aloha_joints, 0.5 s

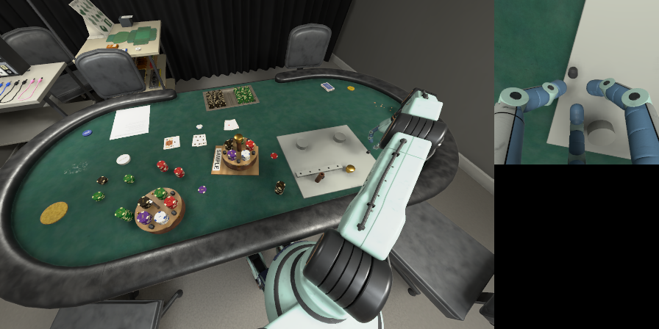R joints 66 68 36 9 71 -132, 258 -652 846, 1 -2 -100, 45 89 -1, 28, tips 0 -22 147, 19 11 147, -19 11 147. Torso joints 241. Base. Camera 39 178 1477, 51 -25 -83, -44 -90 0
[1.159, 1.186, 0.623, 0.160, 1.248, -2.310, 0.20, 0.000, -0.022, 0.147, 0.019, 0.011, 0.147, -0.019, 0.011, 0.147, 0.241, 0.000, 0.000, 0.000]

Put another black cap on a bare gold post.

[1.160, 1.246, 0.548, 0.160, 1.253, -2.308, 0.20, 0.000, -0.022, 0.147, 0.019, 0.011, 0.147, -0.019, 0.011, 0.146, 0.241, 0.000, 0.000, 0.000]
